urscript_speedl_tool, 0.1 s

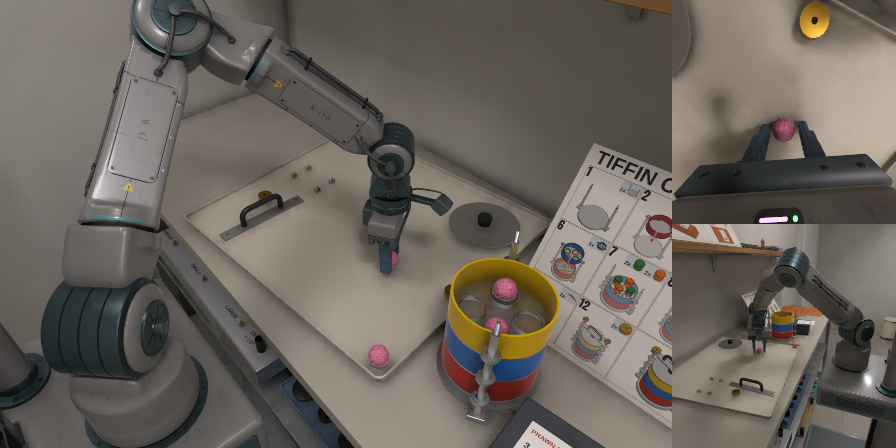R 64 642 666, 0 100 -1, -34 0 -94, 41. Base. Camera 668, -3 64 77, 100 5 0

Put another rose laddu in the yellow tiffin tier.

speedl(in_tool([0.000, 0.001, 0.004, 0.00, 0.00, 0.00]), a=5)
rq_move(167)
set_base([0.000, 0.000, 0.00])
